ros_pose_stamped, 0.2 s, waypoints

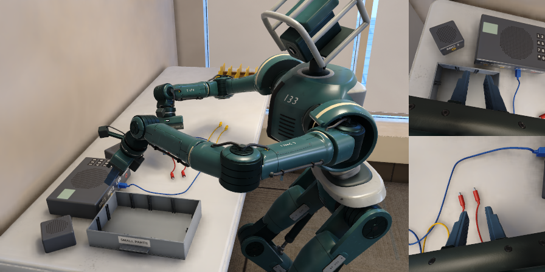R 450 -217 819, 2 48 -88, 100 -6 -1, 30. L 632 54 909, 52 -26 -81, -45 -90 1, 26. Base. Camera 512 1042 1525, -13 -88 -46, -98 17 -4
right_pose: {position: {x: 0.4503, y: -0.2173, z: 0.8187}, orientation: {x: -0.704, y: -0.664, z: -0.177, w: 0.176}}
right_gripper: {position: 0.0300}
left_pose: {position: {x: 0.6315, y: 0.0542, z: 0.9092}, orientation: {x: 0.927, y: -0.217, z: 0.297, w: 0.073}}
left_gripper: {position: 0.0259}
base: {forward: 0.0000, left: 0.0000, turn_left: 0.000}

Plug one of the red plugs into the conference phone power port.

right_pose: {position: {x: 0.4507, y: -0.2237, z: 0.8007}, orientation: {x: -0.671, y: -0.697, z: -0.172, w: 0.186}}
left_pose: {position: {x: 0.6316, y: 0.0542, z: 0.9091}, orientation: {x: 0.928, y: -0.214, z: 0.295, w: 0.071}}
base: {forward: 0.0001, left: 0.0003, turn_left: 0.000}
